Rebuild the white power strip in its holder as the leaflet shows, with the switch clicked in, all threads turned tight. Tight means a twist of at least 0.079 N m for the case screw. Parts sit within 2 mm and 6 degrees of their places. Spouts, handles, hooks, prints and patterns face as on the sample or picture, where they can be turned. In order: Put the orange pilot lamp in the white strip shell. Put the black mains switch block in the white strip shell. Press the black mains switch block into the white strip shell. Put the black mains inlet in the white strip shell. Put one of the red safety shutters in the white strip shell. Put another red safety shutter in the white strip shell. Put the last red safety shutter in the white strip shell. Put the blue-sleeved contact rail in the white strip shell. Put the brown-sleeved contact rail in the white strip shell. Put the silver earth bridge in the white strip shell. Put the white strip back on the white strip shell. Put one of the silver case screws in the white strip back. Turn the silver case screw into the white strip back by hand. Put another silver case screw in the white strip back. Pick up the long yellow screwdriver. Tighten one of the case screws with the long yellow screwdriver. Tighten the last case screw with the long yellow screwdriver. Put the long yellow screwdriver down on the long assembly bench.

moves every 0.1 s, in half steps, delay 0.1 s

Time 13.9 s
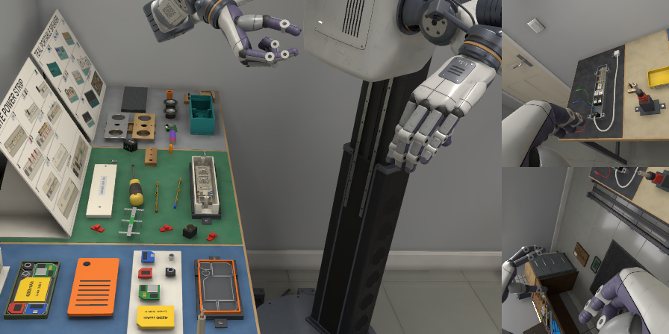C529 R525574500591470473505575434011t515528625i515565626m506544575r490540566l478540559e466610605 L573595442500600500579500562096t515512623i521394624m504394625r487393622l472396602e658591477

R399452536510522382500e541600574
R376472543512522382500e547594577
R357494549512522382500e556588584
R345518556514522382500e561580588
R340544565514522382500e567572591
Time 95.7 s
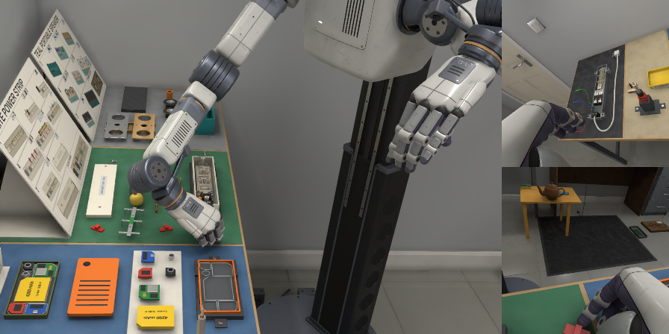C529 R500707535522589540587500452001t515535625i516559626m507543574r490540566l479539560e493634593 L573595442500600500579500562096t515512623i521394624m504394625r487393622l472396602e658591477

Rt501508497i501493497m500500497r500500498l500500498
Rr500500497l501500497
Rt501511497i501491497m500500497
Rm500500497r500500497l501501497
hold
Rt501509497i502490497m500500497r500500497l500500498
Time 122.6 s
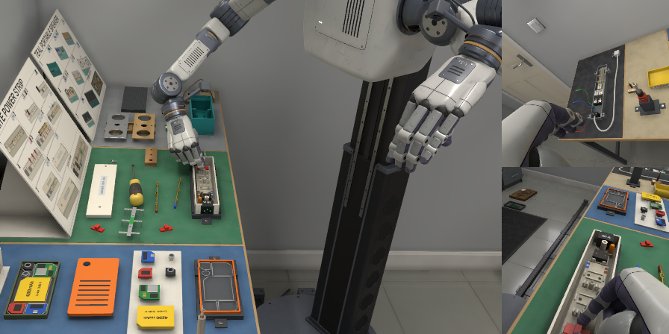C529 R489702606545589506508502400001t516537624i516560625m507545565r490542558l478542552e500622688 L573595442500600500579500562096t515512623i521394624m504394625r487393622l472396602e658591477

Rt499490500i499508500m500498504r500499504l500498503
Rt499489500i499509500m500499503l500499503
Rt498490501i499510501m500498505l501498505
Ri499511502r500500502
Rt498492502i498510502m499500506r500500505l501499504
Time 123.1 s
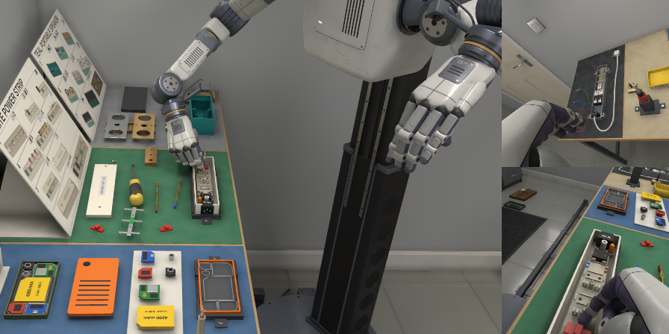C529 R489702606545589506508502400002t516534623i516560623m507543569r490541562l478540557e500622688 L573595442500600500579500562096t515512623i521394624m504394625r487393622l472396602e658591477

Rt499499500i500504501m499501503r500500503l500500501
Rt499503500i500500501m500501499r499500499l500500498
Rm500500497
Rm500500497r500500497
Rt500503500i500499500m500500497r500500497l501501498
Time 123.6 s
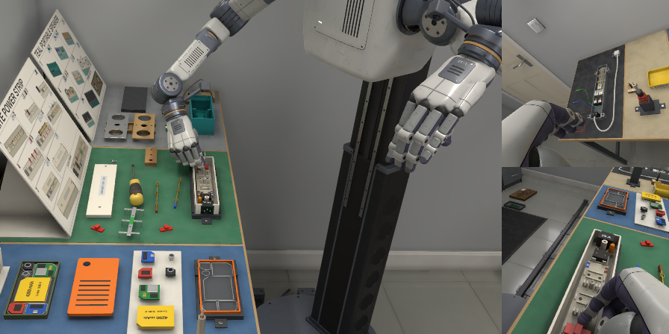C529 R489702606545589506508502400001t516535623i516559624m506543570r490540562l479539557e500622688 L573595442500600500579500562096t515512623i521394624m504394625r487393622l472396602e658591477

Rt500502500l501500498
R500500500t500501500m500499500r499500500l501500500
R500498500t500499500i500502500m500500502r500500502l500499501
Rt500498499i500503500r500500502
hold
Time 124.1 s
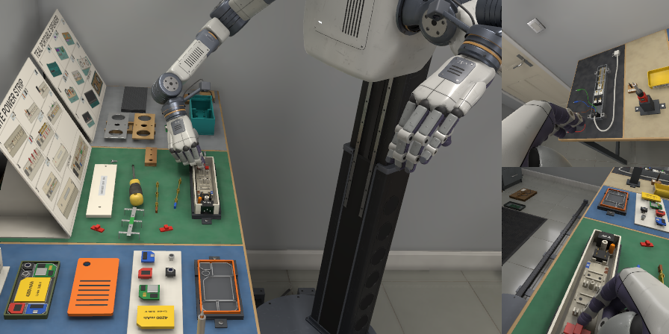C529 R489702606545589506508502400002t516534623i516560624m506543570r490540562l479539556e500622688 L573595442500600500579500562096t515512623i521394624m504394625r487393622l472396602e658591477

Rt500498500
hold
hold
hold
Rt500498501i499503501
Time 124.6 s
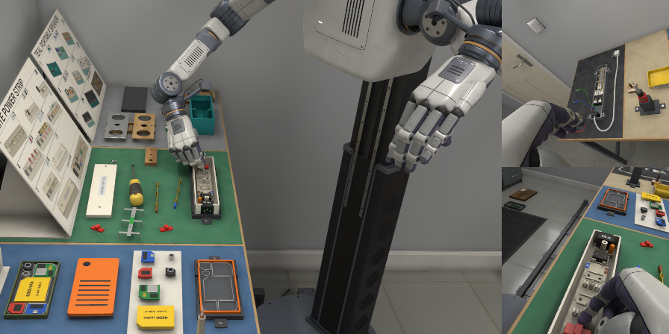C529 R489702606545589506508502400003t516534623i516560624m506544571r490540563l479539556e500622688 L573595442500600500579500562096t515512623i521394624m504394625r487393622l472396602e658591477

R500498500
Rt500497500i499504501
Rt500497500
hold
Ri499504501
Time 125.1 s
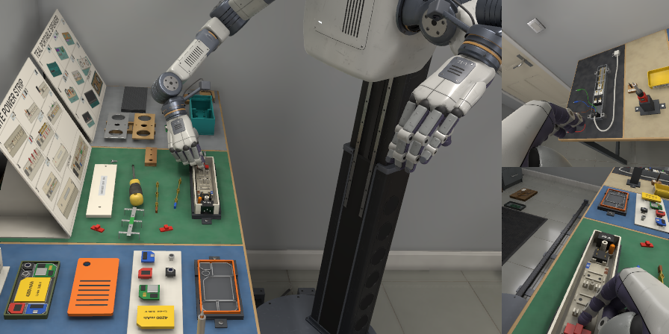C529 R489701606545589506508502400003t516534623i516560624m506544571r490540563l479539556e500622688 L573595442500600500579500562096t515512623i521394624m504394625r487393622l472396602e658591477

Rt500496501i499505501
R500498500i500505501
R500496500
R500494500i500506501
R502492500
R500484500t501497501
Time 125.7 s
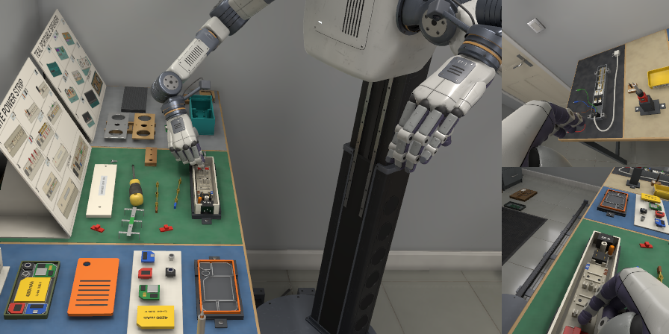C529 R489701606545589506508502400005t516533623i516562624m506544571r490540563l479539556e500622689 L573595442500600500579500562096t515512623i521394624m504394625r487393622l472396602e658591477

R496470498i499504501
R484468498i499500501l500500501
R470476498t499499500m500500502r500500502
R465486496t499499500l500500502
Rm500500502r500500502
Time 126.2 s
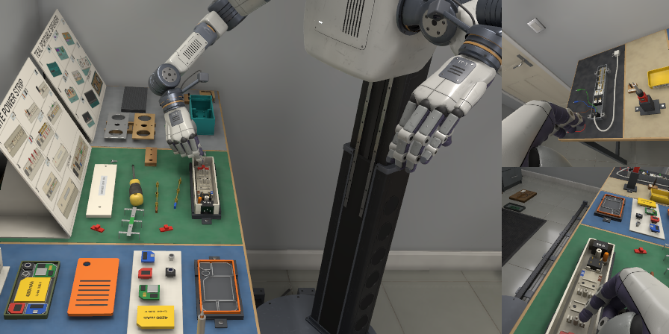C529 R485695606545589506508502400009t516530624i515565626m507543572r490540563l478539557e497619689 L573595442500600500579500562096t515512623i521394624m504394625r487393622l472396602e658591477

R494500499i500501500m500500502r500500502l501500502
Rt500499501i500501500
hold
R500500498t499499500
R497500488500498500500
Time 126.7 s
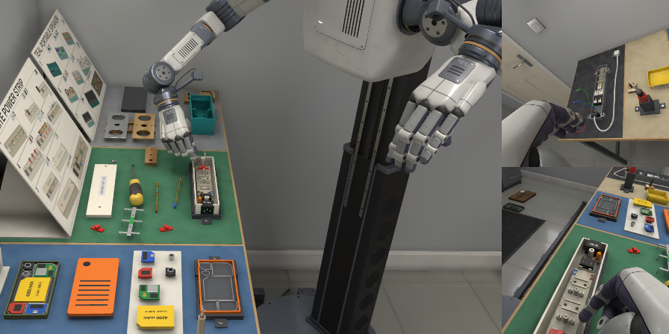C529 R484695605545589506508502400011t516528625i515566626m507543574r490540566l479539559e497619689 L573595442500600500579500562096t515512623i521394624m504394625r487393622l472396602e658591477

R493500475500496500500
R486500449500492500500
R480500428498490500500
R473500403498486500500
R469500389498484500500
